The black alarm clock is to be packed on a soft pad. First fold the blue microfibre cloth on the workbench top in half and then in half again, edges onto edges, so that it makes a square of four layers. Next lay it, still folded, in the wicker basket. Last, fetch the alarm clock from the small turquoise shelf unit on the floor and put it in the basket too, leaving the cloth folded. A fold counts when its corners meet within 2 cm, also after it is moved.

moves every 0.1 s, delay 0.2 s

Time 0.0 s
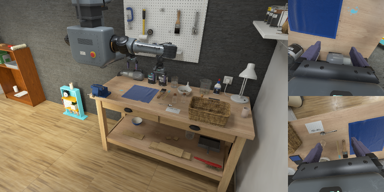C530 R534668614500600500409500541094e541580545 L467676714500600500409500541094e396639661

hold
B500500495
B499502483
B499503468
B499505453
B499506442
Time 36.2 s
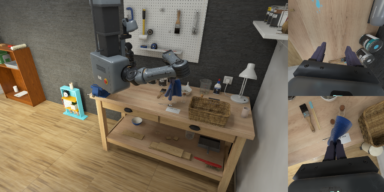C530 R565666595520593530585499447010e555599501 L471678688515598513560481578062e397591708

R515501481499493498500
R505500494
hold
hold
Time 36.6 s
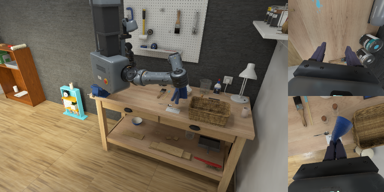C530 R572666586520593531589496455009e552606493 L471678688514598513560481578062e397591708

L500500500
hold
hold
hold
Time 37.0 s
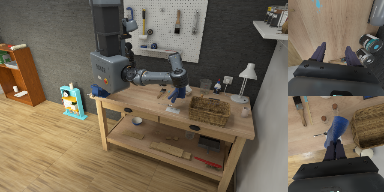C530 R572666586520593531589495455009e552606493 L471678688514598513560481578062e397591708

hold
hold
hold
hold
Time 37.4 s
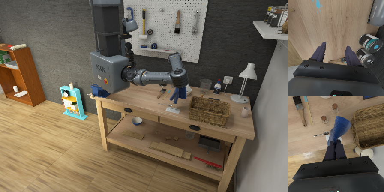C530 R572666586520593531589495455009e552606493 L471678688514598513560481578062e397591708

hold
hold
hold
R502501499
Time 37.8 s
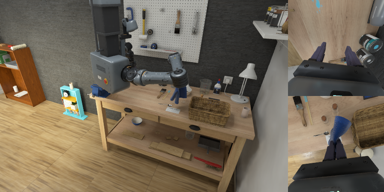C530 R572666586520593531589495455009e552606493 L471678688514598513560481578062e397591708

R513508495494499499500
R525516490489499499500
R531519488488500499500
R531520487489500498500e507492516
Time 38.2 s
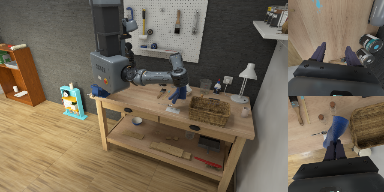C530 R577669584520595523590491457009e554604496 L471678688514598513560481578062e397591708

R531520487492500497500e504495509
R531519488496501497500e503503504
R530519488498501497500
R530519488499500497500
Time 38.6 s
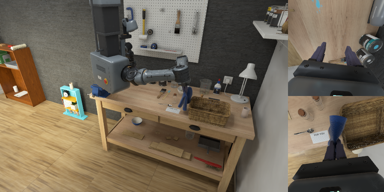C530 R591678578523597511589484457009e557603501 L471678688514598513560481578062e397591708

R530520488499500497500
R529521489499501497500
R528522490499501497500e503512501
R527523490e504516502
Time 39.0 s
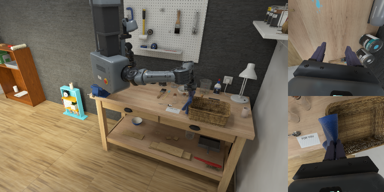C530 R604688573527596509588480457009e558607501 L471678688514598513560481578062e397591708

R527523489499500498500e504515503
R527523490499500497500e504514504
R526523490e504512505
R525522490
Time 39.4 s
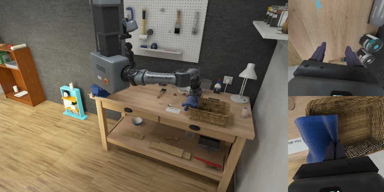C530 R615697569529595508587477457009e559612502 L471678688514598513560481578062e397591708

R525520491501500500500
R525520491
R524520491e505511510
R523520492500500501500e505512511
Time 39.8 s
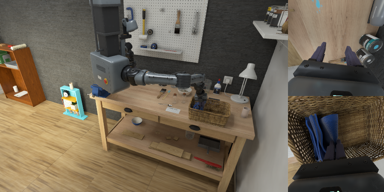C530 R628708565529595508587477457009e561617507 L471678688514598513560481578062e397591708

R523519491
R523518492501500501500
R521517492
R519516493501499501500
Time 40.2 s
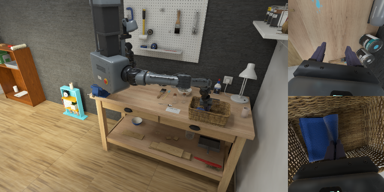C530 R638716561527596509588479457009e564621513 L471678688514598513560481578062e397591708

R518516494
R517515494500500501511
R513512494500500501500
R510508496501500501500
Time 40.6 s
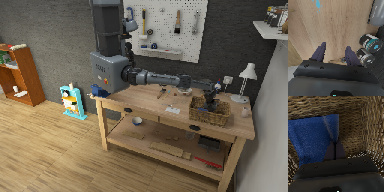C530 R646723558525596510588481457009e566626522 L471678688514598513560481578062e397591708

R506504497
R502502499
hold
hold
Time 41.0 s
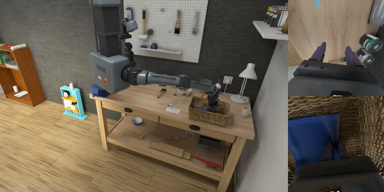C530 R649725557524596511589483457020e567628526 L471678688515598513560481578062e397591708

hold
hold
R499501500500500500536
R500500500
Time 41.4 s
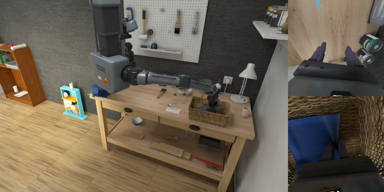C530 R649725557524596511589482457020e567628526 L471678688514598513560481578062e397591708

R502498499499500498500
R505496498498501496500
R506494497498501495500
R505493497498501496500
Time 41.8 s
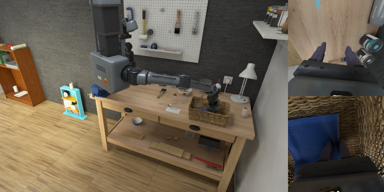C530 R650724556526596510588480457034e567628525 L471678688514598513560481578062e397591708

R503488497499501497500
R502480498499501498538
R498472498
R493469499
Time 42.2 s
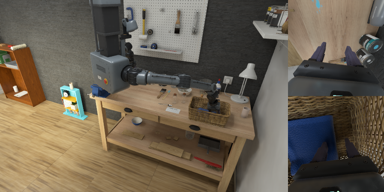C530 R652718555532594507586474456070e566625522 L471678688514598513560481578062e397591708

R484467500501499502500
R476465501501499503500
R473464501501500503500
R471463502501500503500
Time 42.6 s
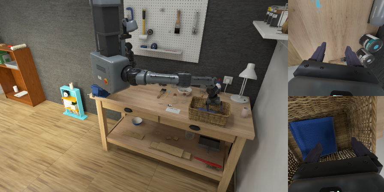C530 R647706555531595508587475457094e565619515 L471678688515598513560481578062e397591708

R471463503501499503500
R473466502501499503500e491489483
R483479501
hold
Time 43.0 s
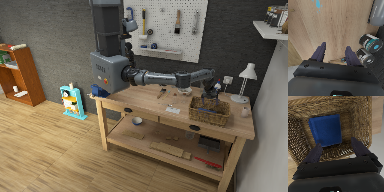C530 R633688556527596510588480457094e559613502 L471678688514598513560481578062e397591708

hold
hold
R506512515504499504460
R512524531508498507460
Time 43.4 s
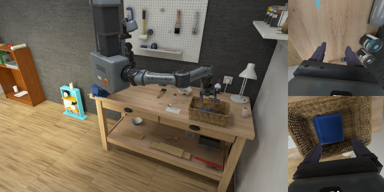C530 R632686556526596510588480457094e559612501 L471678688514598513560481578062e397591708

R514529536509498507460
R513529534508499506500
R511532527507499505470
R509534522505499504500
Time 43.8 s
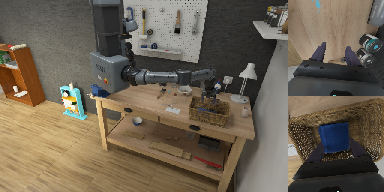C530 R637698570516596522591495458066e565615516 L471678688514598513560481578062e397591708

R506537515503499502500
R504539509
R502537504
R501531504
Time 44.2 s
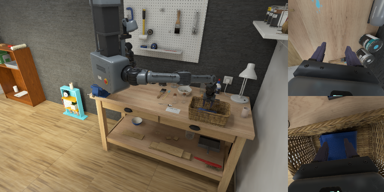C530 R640714577511596527591501459050e567624527 L471678688514598513560481578062e397591708

R499522504
R497514502
R494508502
R491504503
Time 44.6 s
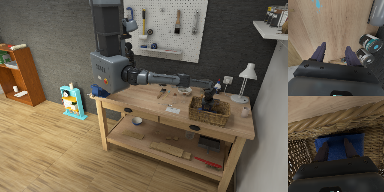C530 R639724579512596527591500459050e567629530 L471678688514598513560481578062e397591708

R489502505
R488502505
R488502505
R489502504
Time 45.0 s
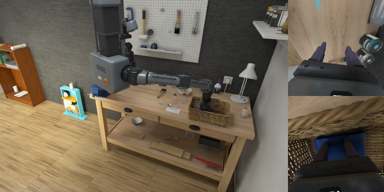C530 R636725580512596527591500459050e567629528 L471678688515598513560481578062e397591708

R492502502
hold
R498502500
hold
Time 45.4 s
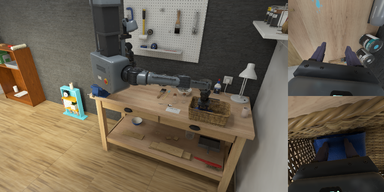C530 R633725581512596527591500459050e567628525 L471678688515598513560481578062e397591708

hold
R496502501500499500500
R493502503500498500500
R491502504500497501500
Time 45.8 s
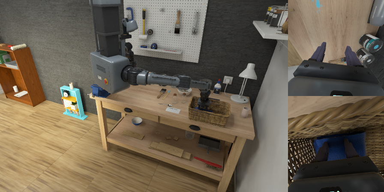C530 R633725582512596527591500459050e567628525 L471678688515598513560481578062e397591708

R491502504500497501500
R491502503500497500500
R492501503500497500500
R494501502500498501500
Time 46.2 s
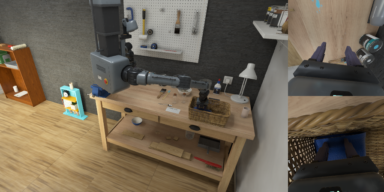C530 R629725583511595528593500463050e567628523 L471678688515598513560481578062e397591708

R497502501
hold
hold
R497502500
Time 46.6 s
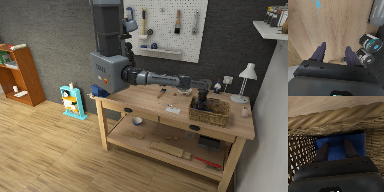C530 R628725584510596528594500465050e566628523 L471678688515598513560481578062e397591708

R495500500
R496493500
R498485499
R500474498
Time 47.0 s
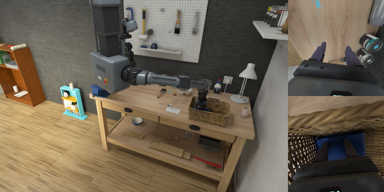C530 R627725584510596528594500465050e566628522 L471678688514598513560481578062e397591708

R501465496e499483490
R501461495e498480489
R500460494
R497459494
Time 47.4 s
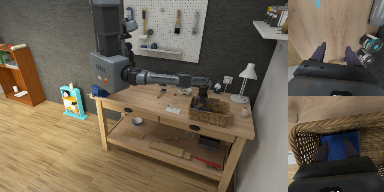C530 R627710582510595528594500465050e565620517 L471678688515598513560481578062e397591708

R495458493
R493457493
R492460494
R495476497
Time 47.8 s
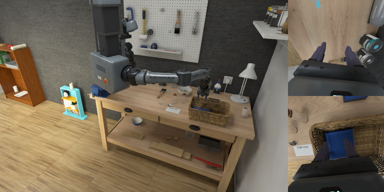C530 R625691579510595528594500465050e563614511 L471678688514598513560481578062e397591708

R499493499
R500500500
hold
R498499502501501499500
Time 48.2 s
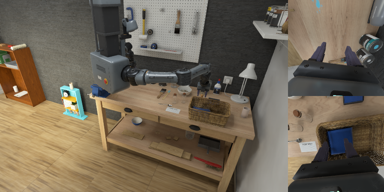C530 R624685578510596528594500465050e562612510 L471678688514598513560481578062e397591708

R487495516504508497500
R474490531506515494500
R468488537508518493500
R469487537509519493500e497498494
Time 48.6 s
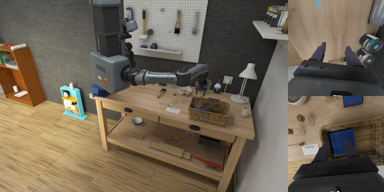C530 R618683585518593531589498454050e561613506 L471678688514598513560481578062e397591708

R470487536509519493500
R469486536509519492500
R468487536508519493500
R469487536508519493500
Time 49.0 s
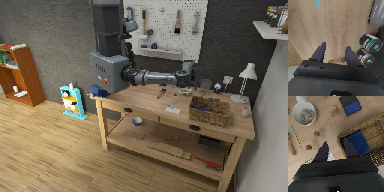C530 R604677601538586535572496430050e561612506 L471678688514598513560481578062e397591708

R470487536509518493500
R471488533508517493500e508479550
R482492520505511496500e503480536
hold
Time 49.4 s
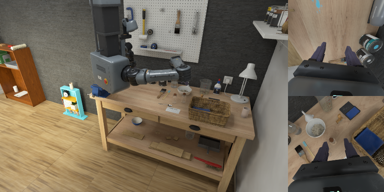C530 R590671617556576532550499413050e565606524 L471678688514598513560481578062e397591708

hold
hold
B500501500
B498504501
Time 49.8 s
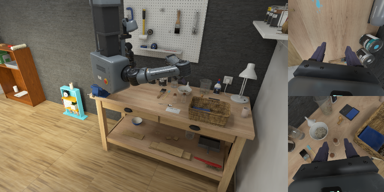C530 R589670618558575531547500412050e565604527 L471678688514598513560481578062e397591708

B496510502
B492518504
R498501502 B489525505
B487531507
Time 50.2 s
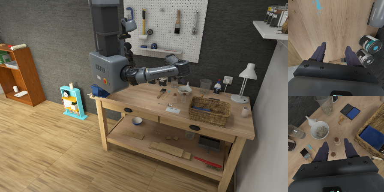C530 R585670621558575531548500412050e561604530 L467678690514598513560481578062e392591710

B484537508
B482543509
B480549510
B479554511
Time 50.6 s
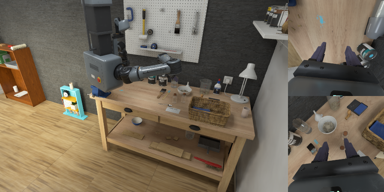C530 R568670632557575533550500413050e546604540 L448678698514598514558481579062e373591716

B478558512
B477561513
B476563513
B477564513
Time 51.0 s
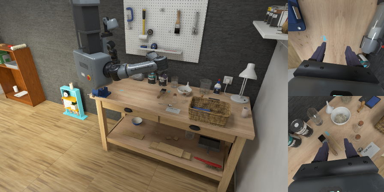C530 R541670649556575535553500415050e523604556 L419678711514598514555481581062e343591726

B477565514
B477565514
B477565513
B478563513
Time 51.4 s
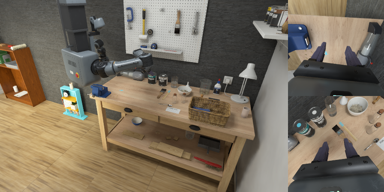C530 R511670668554575537556500417050e497604575 L386678724513598515551481584062e310591736

B479559512
B481555512
B482552511
B483548510
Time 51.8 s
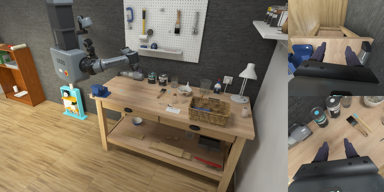C530 R482670684553575539559500420050e472604590 L355678736512598515548481586062e279591745

B485542508
B488535507
B491528506
B493522505
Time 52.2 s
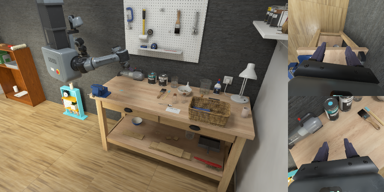C530 R461670695552575541562500421050e453604601 L333678743512598516546481587062e256591750

B495515503
B497507501
B499504501
B499507502
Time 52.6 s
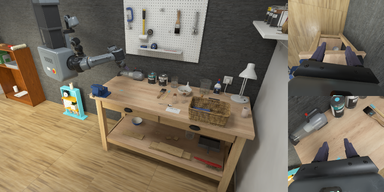C530 R453670699551575541562500422050e447604605 L324678746512598516545481587062e248591752

B498515503
B497524504
B495532506
B494538507
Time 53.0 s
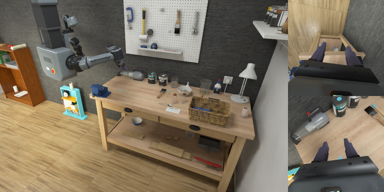C530 R448670703551575542563500422050e442604609 L319678749512598516544481588062e242591754

B493544508
B493550510
B492555511
B491559511
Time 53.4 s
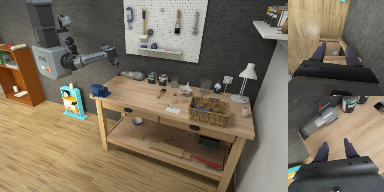C530 R429670715550575543565500424050e425604621 L299678758511598516542481589062e222591762

B490563512
B490566513
B490567513
R500500500 B490568513
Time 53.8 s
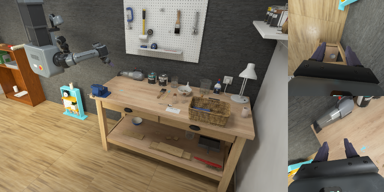C530 R405670731549575545568500426050e407604634 L273678769511598516539481590062e200591769

B490569514
B489568514
B490567513
B490564512
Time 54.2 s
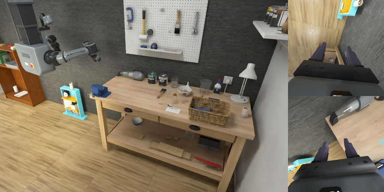C530 R373670750547575547571500429050e380604653 L240678782510598517535481592062e167591779

B491561511
B492557511
B492552510
B493547509
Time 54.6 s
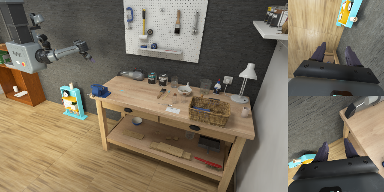C530 R340670767545575548573500432050e347604673 L206678794509598517531481593062e129591789

B494541508
B495534507
B496527505
B497520504
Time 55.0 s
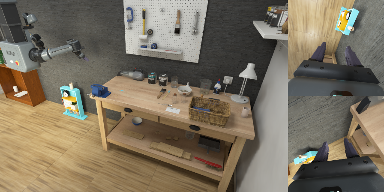C530 R320670777543575550575500434050e330604683 L185678801509598518529481594062e109591793

B498512503
B499505501
B500504501
B501510502
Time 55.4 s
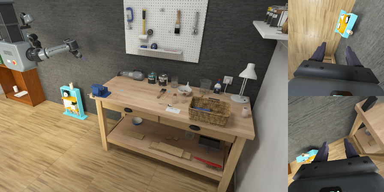C530 R313670780543575550576500435050e324604686 L178678803509598518528481594062e102591795

B501519503
B501528505
B501535507
B502541508
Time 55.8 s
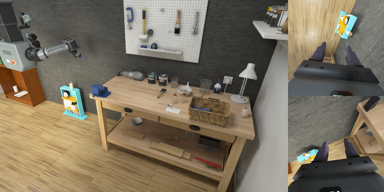C530 R306670785543575550576500435050e317604691 L171678806509598518527481594062e095591797

B502548509
B502553510
B502557511
B502562512
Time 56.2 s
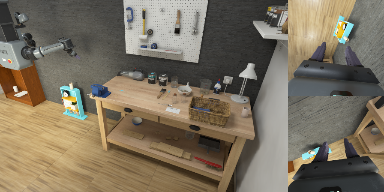C530 R285670798541575552578500438050e299604705 L149678816508598518525481595062e073591805

B502565512
B502567512
B502569513
B502570514
